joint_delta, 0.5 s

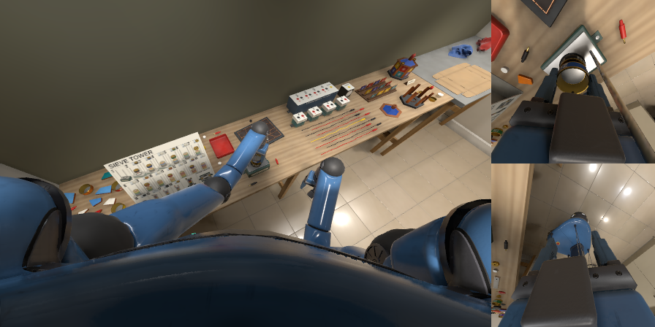R joints 14 -5 118 0 -113 11, 380 -292 142, 0 0 -100, -43 -90 0, 69. L joints -27 32 63 0 -95 4, 562 -35 117, 0 0 -100, -40 -92 0, 58. Torso joints 815. Base. Camera 96 3 883, 48 2 -87, 5 -100 0

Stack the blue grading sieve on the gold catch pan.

L501500493500507499490 B500500500
